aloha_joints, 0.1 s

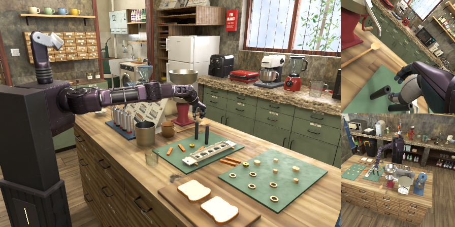R joints 101 60 -119 49 90 -45 30, 573 -559 1051, 0 0 -100, 81 -58 0, 30, tips 13 18 105, 19 61 105, 5 60 106, -9 34 56, -18 33 50. Torso joints 742. Base. Camera -711 -875 1537, 88 34 -33, 35 -94 -1
[1.765, 1.056, -2.083, 0.855, 1.563, -0.792, 0.517, 0.38, 0.013, 0.018, 0.105, 0.019, 0.061, 0.105, 0.005, 0.060, 0.106, -0.009, 0.034, 0.056, -0.018, 0.033, 0.050, 0.742, 0.000, 0.000, 0.000]

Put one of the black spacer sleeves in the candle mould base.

[1.754, 1.055, -2.086, 0.861, 1.559, -0.779, 0.530, 0.38, 0.013, 0.018, 0.105, 0.019, 0.060, 0.105, 0.005, 0.060, 0.106, -0.009, 0.034, 0.056, -0.018, 0.033, 0.050, 0.742, 0.000, 0.000, 0.000]
